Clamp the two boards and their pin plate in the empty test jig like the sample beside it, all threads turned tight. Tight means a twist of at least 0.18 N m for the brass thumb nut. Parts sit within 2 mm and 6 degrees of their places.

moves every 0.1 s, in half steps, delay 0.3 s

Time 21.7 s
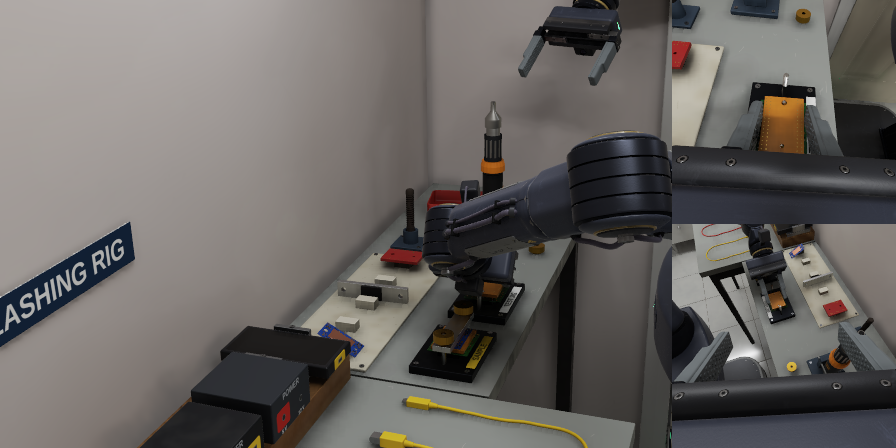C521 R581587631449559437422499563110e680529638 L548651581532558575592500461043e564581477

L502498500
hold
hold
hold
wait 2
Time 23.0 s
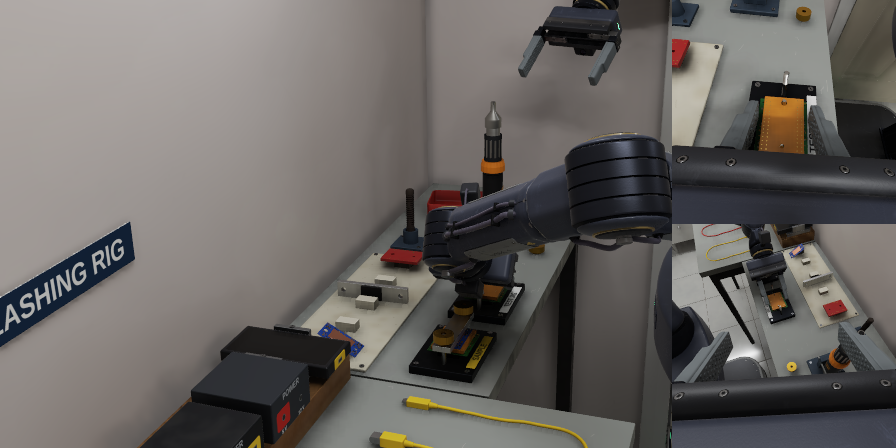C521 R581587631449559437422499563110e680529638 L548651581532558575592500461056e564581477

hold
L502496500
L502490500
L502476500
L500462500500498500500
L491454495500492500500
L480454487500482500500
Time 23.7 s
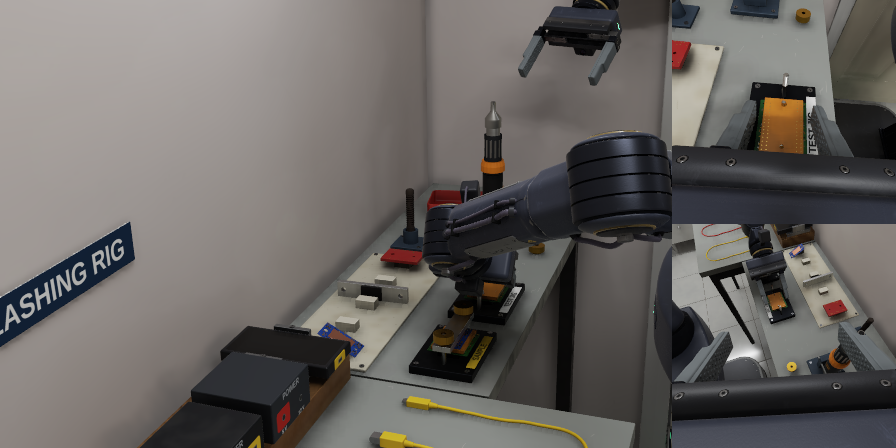C521 R581587631449559437422499563110e680529638 L548649581532558575592500460056e565579477

L462468476502464500500
L446482464504448499491e556480467
L434492456504440499500e554488467
L428496451504436499500
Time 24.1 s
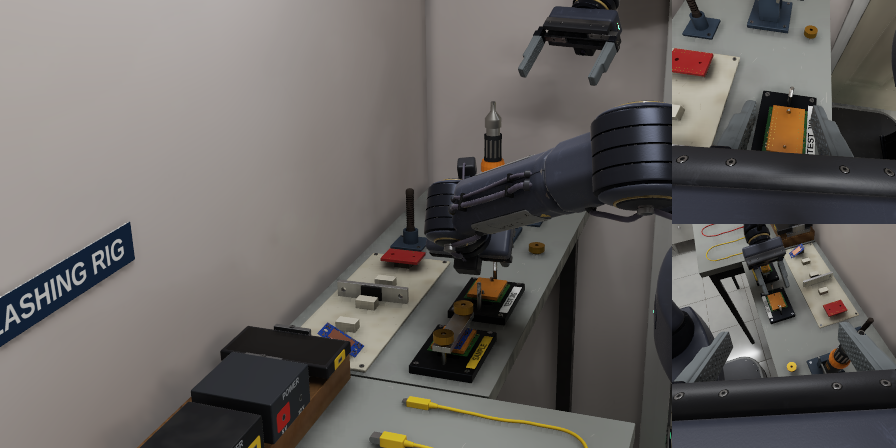C521 R581587632449559437422499563110e680529638 L543640578520558579597500475056e572572475

L427500449504434499500
L427500447502434502500
L429498444502434502500
L431498444504436501500
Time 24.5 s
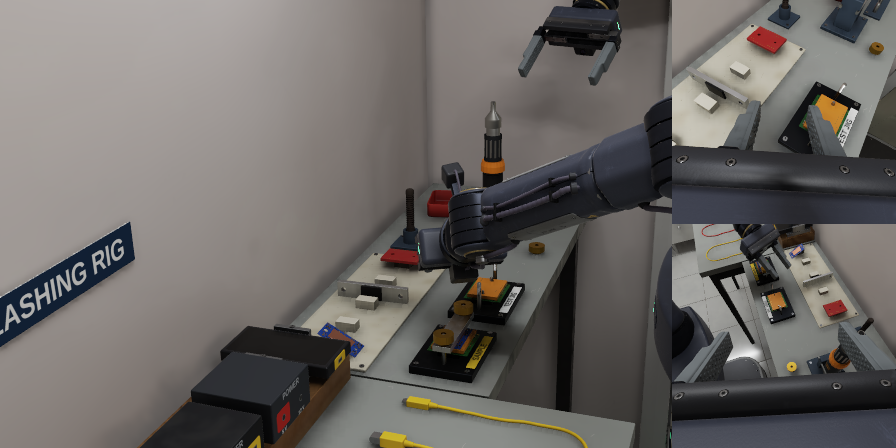C521 R581587631449559437422499563110e679529638 L527639568483556581598499522047e583568469

L428498440504434501500
L430498442502434502500
L434500443501438504500
L443504448501444504500e476494518
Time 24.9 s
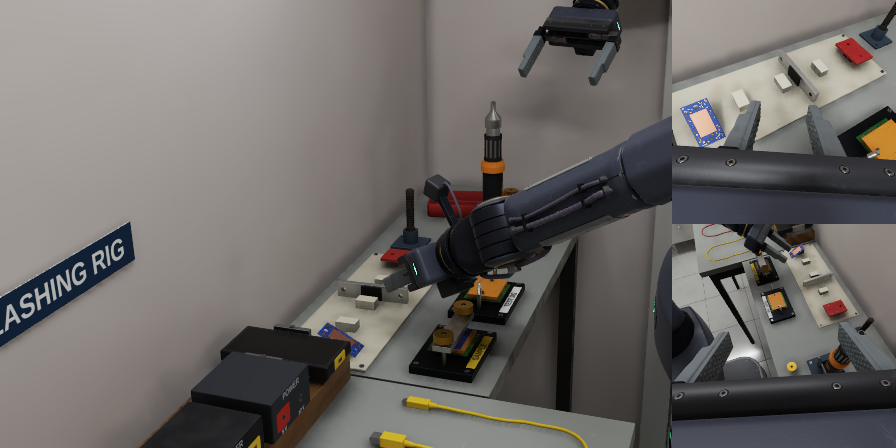C521 R581587631449559437422499563110e679529638 L512639555446554565576498565047e587566468

L460508462500458502500e474500516
L476510477500474502500e479508507
L488508488500488502500e486510500
L497504496e494506499
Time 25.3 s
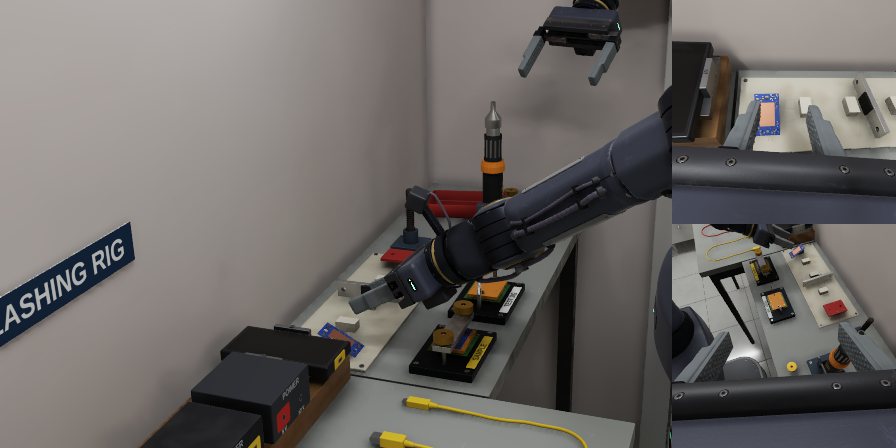C521 R581587631449559437422499563110e680530638 L499641545424552538544499590047e583565471

Le498504498
hold
hold
hold
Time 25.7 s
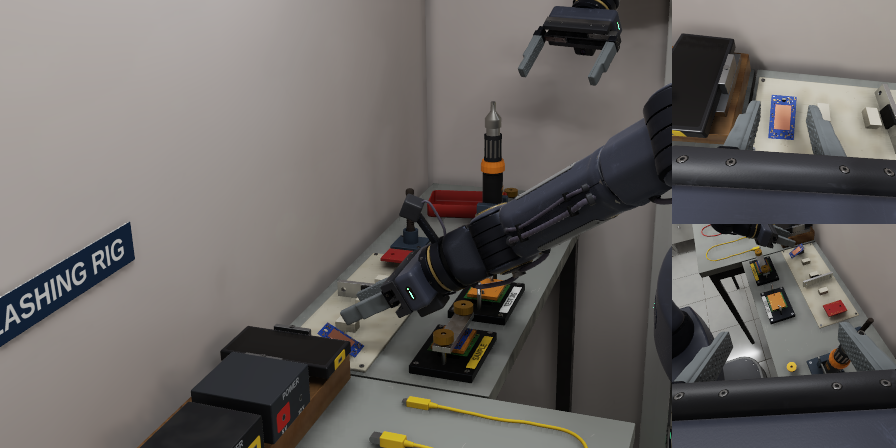C521 R581587631449559437422499563110e680529638 L497642543422552534539499592047e581567471

L498502502
L494510503
L485522506500500498500
L475534510
L474538512
L479532511
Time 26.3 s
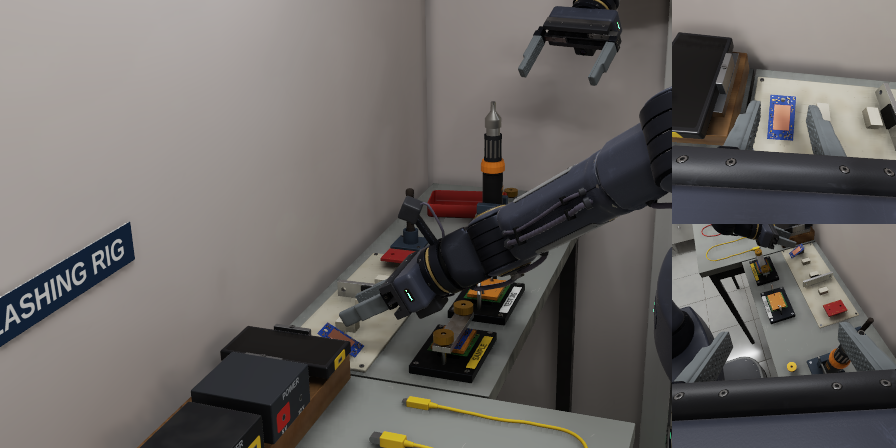C521 R581587631449559437422499563110e680529638 L496644544422552534539499592047e578570471

L489520506
L496508503
hold
hold
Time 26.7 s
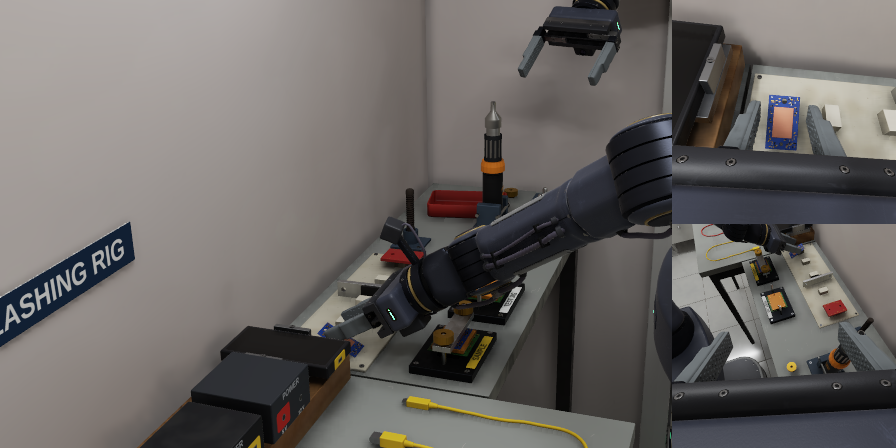C521 R581587631449559437422499563110e680529638 L491652546422552534539498592047e572577471

L500498500500500500483
hold
hold
hold
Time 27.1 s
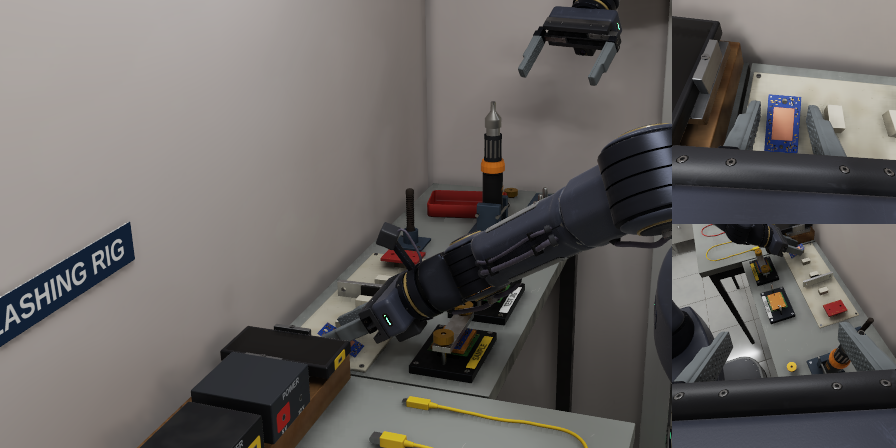C521 R581587631449559437422499563110e680529638 L490652546422553534539499592047e571578472

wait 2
L502494500500500500495
L502488500
L504472501
L507456503500502500500
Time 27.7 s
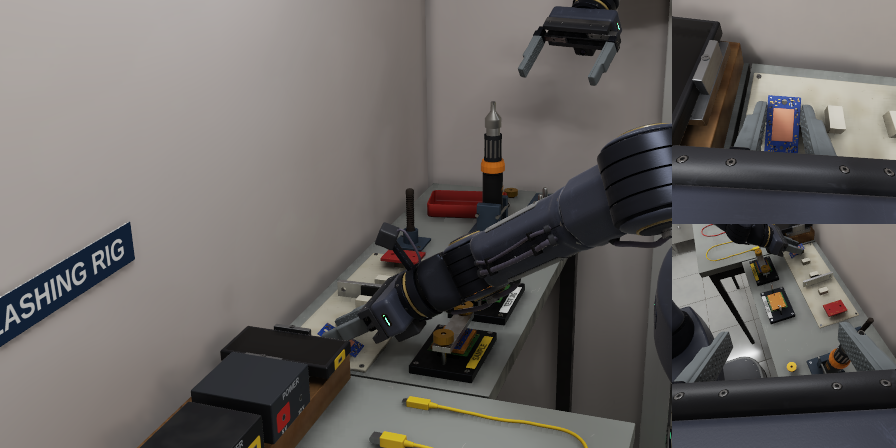C521 R581587631449559437422499563110e680529638 L490652546422553534539498592034e571577472

L514448510498508498500
L523450517497518496500
L541466532495534491500
L561482543492546487500
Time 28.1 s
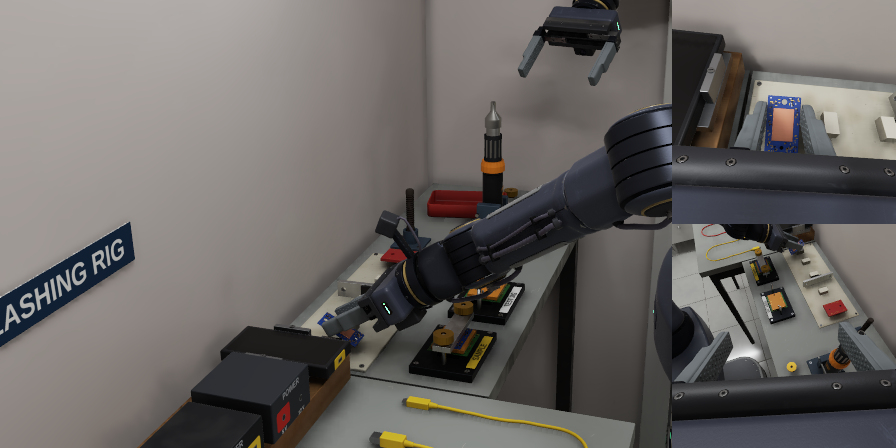C521 R581587631449559437422499563110e680529638 L491646547423553535541498591034e575568475

L572492549490556487500
L581498552488562486500
L581500552486562488500
L583500552484562490500
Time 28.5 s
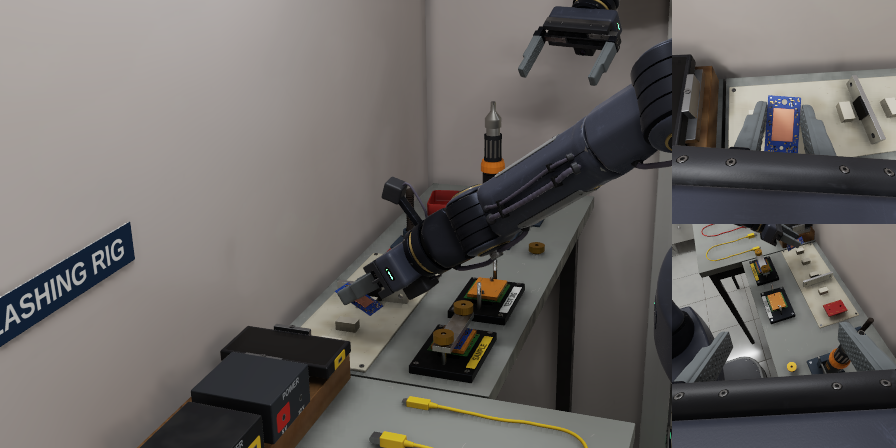C521 R581587631449559437422499563110e679529638 L501639554439560552564499577034e582555481

L585500550482564491500
L582500548481564493500
L582500546481562495500e482494527
L580500544481560497500
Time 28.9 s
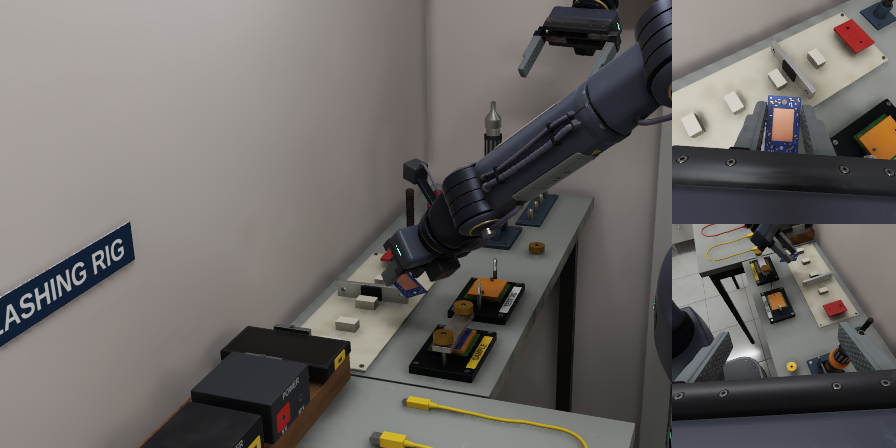C521 R581587631449559437422499563110e680529638 L519640565473571565592499539034e582548490

L580500544482562501500
L573502539482560503500
L560508531486548502500
L544514523490536502500
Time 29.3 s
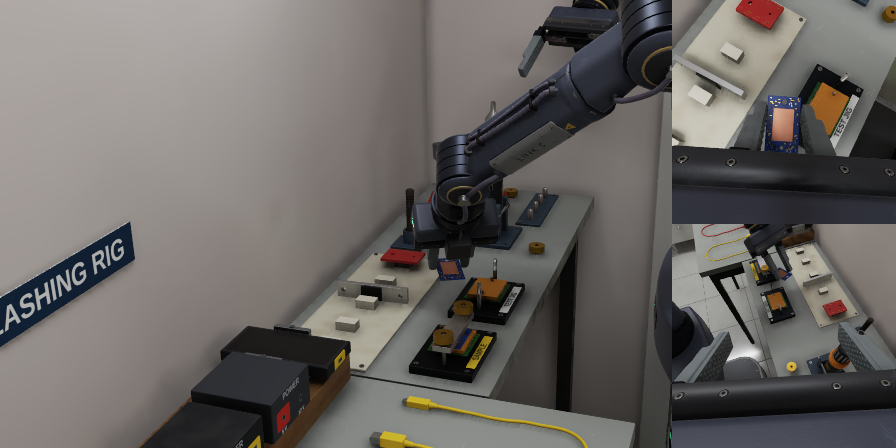C521 R581587631449559437422499563110e680529638 L536640575505580559600499493034e578547496

L526524512494520503500
L511528504498508502500
L504528501
L502524500
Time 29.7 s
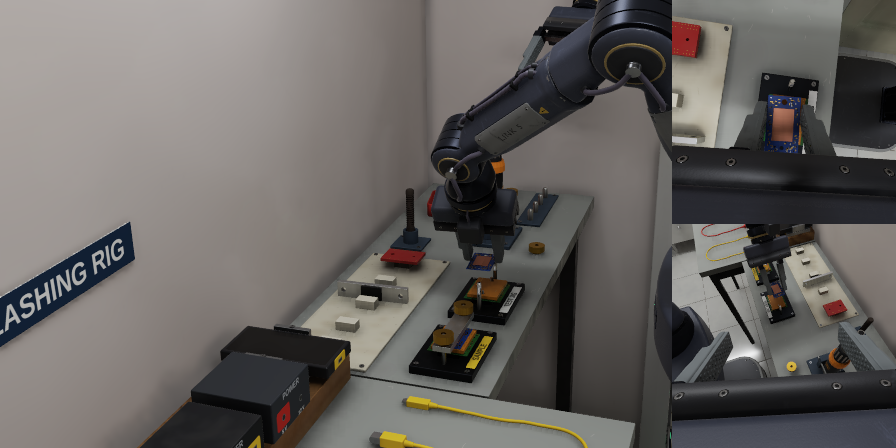C521 R581587632449559437422499563110e680529638 L548643582521586547592499461034e572548501

L502514500
L502506500
hold
hold
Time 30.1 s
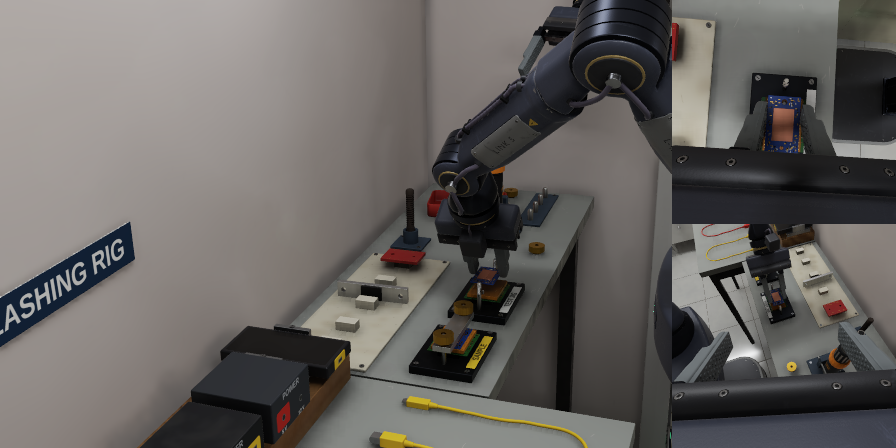C521 R581587632449559437422499563110e680529638 L548649582521586546591499459034e569551502

hold
L502500500
L502506500
L502508500
L500508498e491512493
